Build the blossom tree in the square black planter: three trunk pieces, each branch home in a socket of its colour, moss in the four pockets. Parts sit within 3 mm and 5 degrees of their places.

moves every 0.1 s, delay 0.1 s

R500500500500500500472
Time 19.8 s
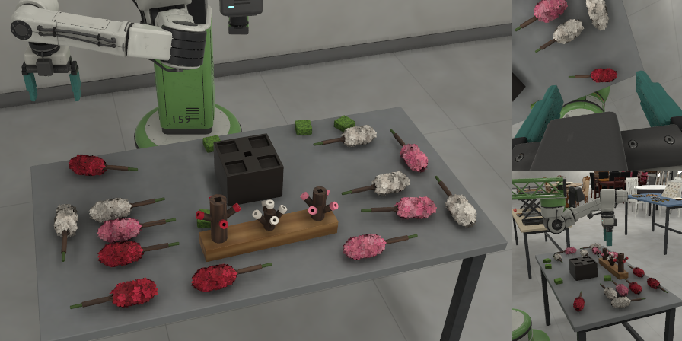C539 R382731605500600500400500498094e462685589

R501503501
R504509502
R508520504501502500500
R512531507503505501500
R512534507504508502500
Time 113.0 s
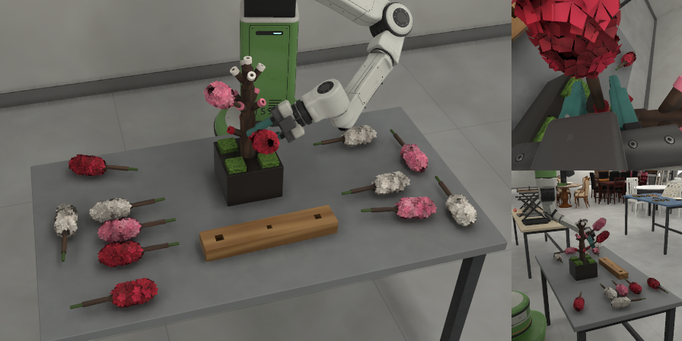C539 R499771617414547483450421535032e596725693

R521489505
R529490507501499499500
R532495510502499497500
R539502512505498492500e512469514
R545507514509497487500
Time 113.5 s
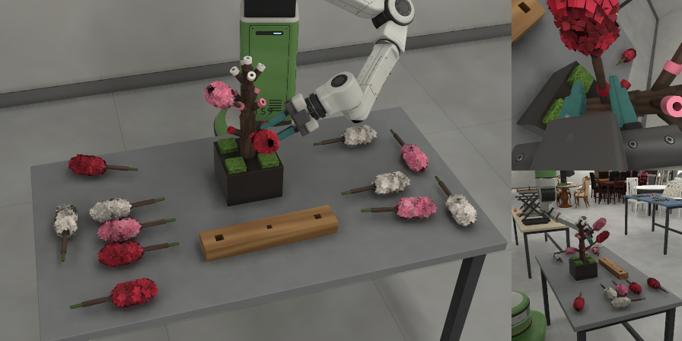C539 R510768619415549482448422534032e598720701

R549509515511497484500
R550510514510496483500
R553511513510496483500e511456500
R556511512510496484500e509457497
R559510510510496484500
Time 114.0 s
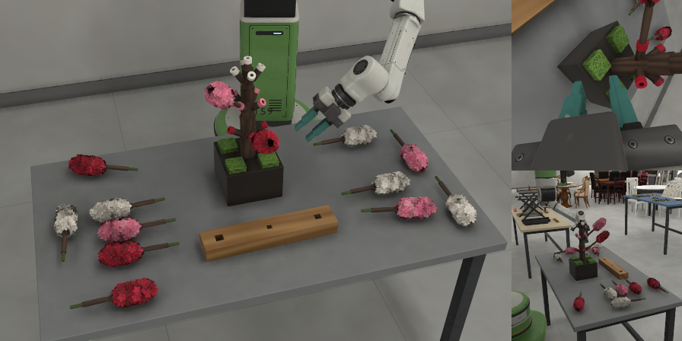C539 R536772627432572488427434517032e605698704

R560510508510496484500
R560510504510496484500e504470486
R560509501510496483500e504470480
R560509497510496483500
R559509494510496483500e502493480
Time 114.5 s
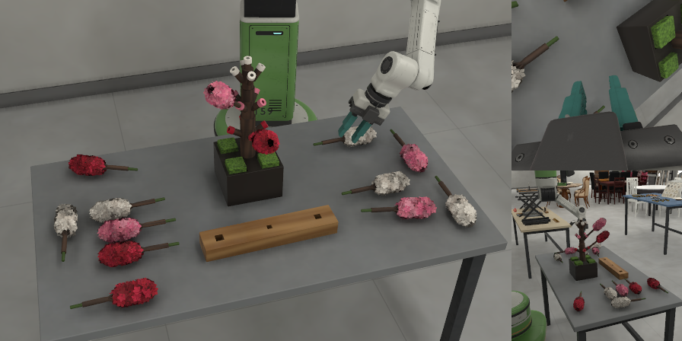C539 R567777630456590498410456501032e608680699

R558510491510496483500
R557511488510495483500
R556514485509495483500
R500499500500500500500
hold
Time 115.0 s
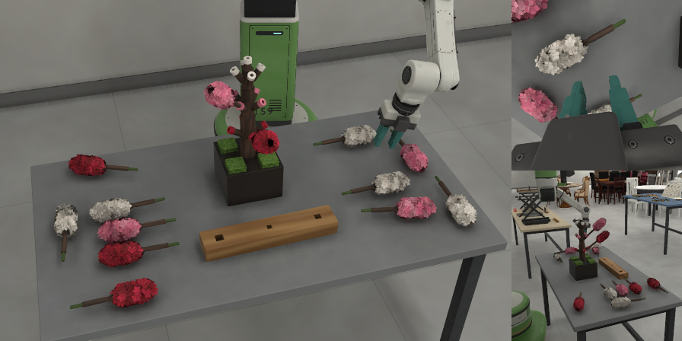C539 R588781627475597508403476492032e608678691

hold
hold
hold
hold
hold
R499500499
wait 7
Re493560533
Re493560533
Re493560533
Re493560533
Re493560533
Re493560533
Re493560533
Re493560533
hold
hold
R500500499498500501500
R502501499497499504500
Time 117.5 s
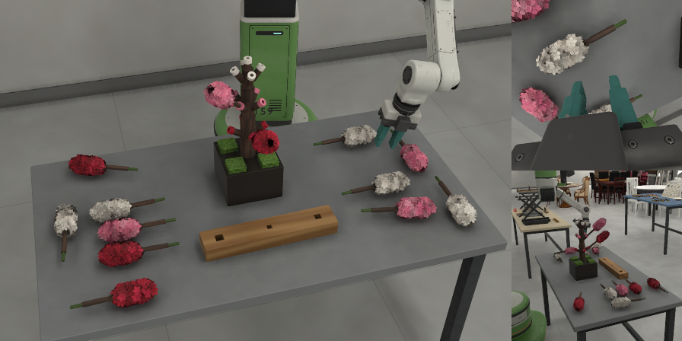C539 R589781627476597508403476491032e608678691

R508506501495497508500
R514511500493496511500
R525520496495495512500
R533527491498496511500
R533530485503497507500e496534470
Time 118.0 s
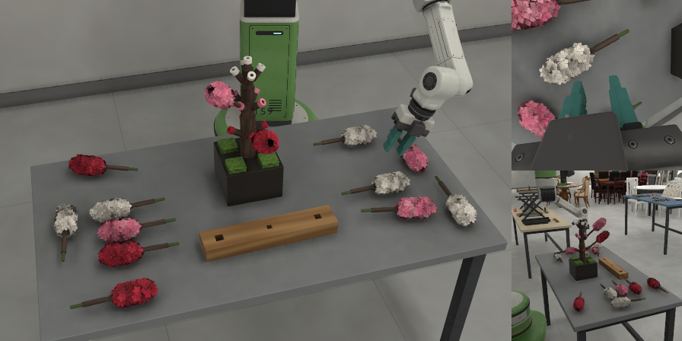C539 R597787626460592498409460488032e607690698

R529527481506498504500e495526457
R521520481508499501500e495517454
R513514486507499499500
R506506492505499498500
hold
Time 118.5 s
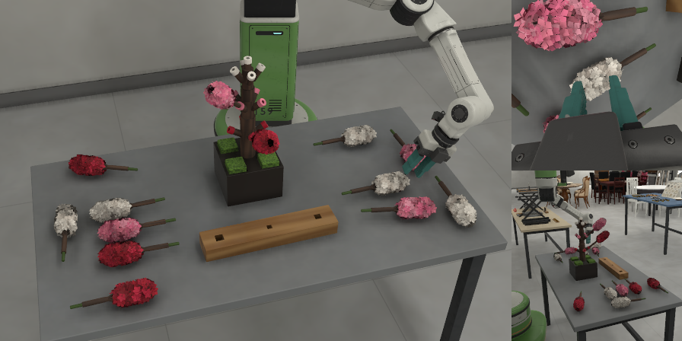C539 R608798618455589506412457481032e605703680

hold
R500500500
hold
B499502500
B497509500
B494519500
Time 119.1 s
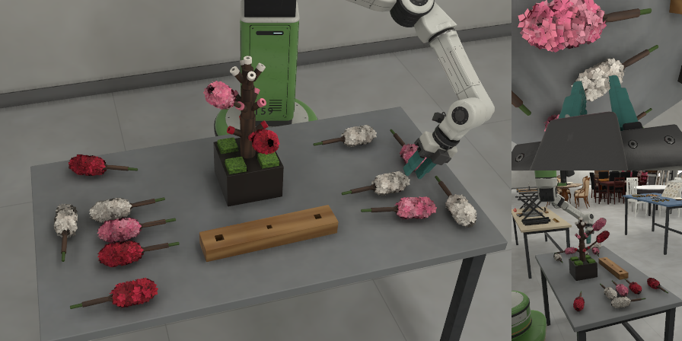C539 R609798618456589507412458480032e605703678

B492528500
B490533499
B489536499
B489535500
B490531500
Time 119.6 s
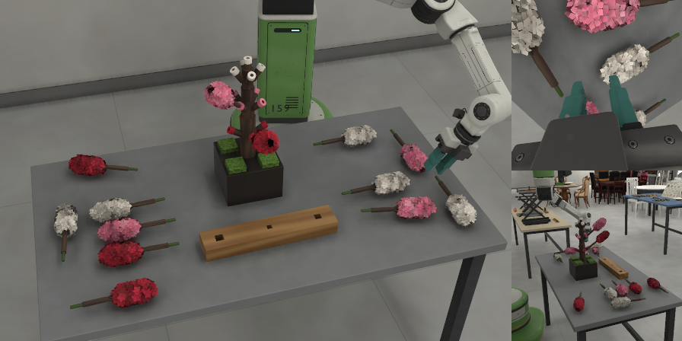C539 R626798623456589507412458480032e620703683

B492525500
B495516500
hold
hold
hold
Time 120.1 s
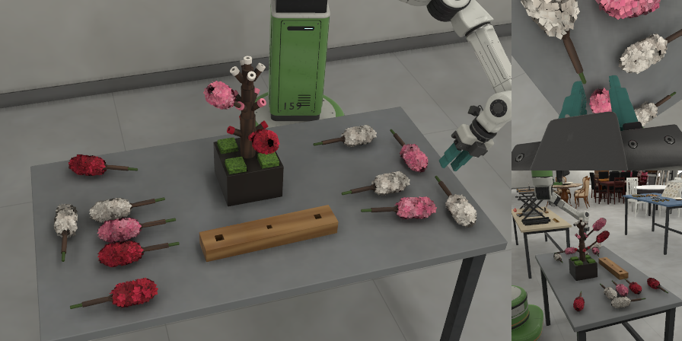C539 R635798626456589507412458480032e631703687

hold
R503503498503500499500
R505506495506500499500
R506507493508500498500e492511477
R505507493509500496500
